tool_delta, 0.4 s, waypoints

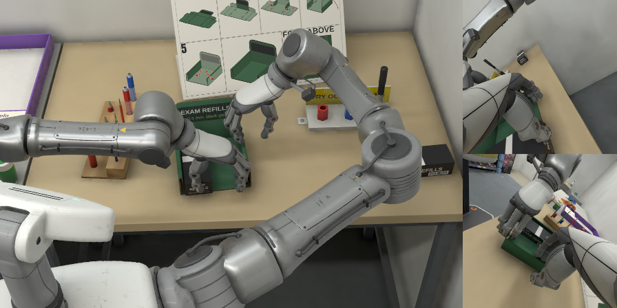R 15 1040 1120, -1 100 1, -99 -1 -11, 36, tips 14 24 134, 25 77 135, 7 76 135, -11 77 132. L -58 1072 996, 3 100 0, -99 3 -12, 66, tips 12 -10 134, 25 -92 135, 7 -92 136, -12 -92 131. Base. Camera 1107, -2 70 71, 100 3 0

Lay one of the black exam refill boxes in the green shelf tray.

R500501508501501500508t500500500i500499500m500516504r500500500 L483501500500500500501t500501500i500500500m500499500r500500500 B500500500
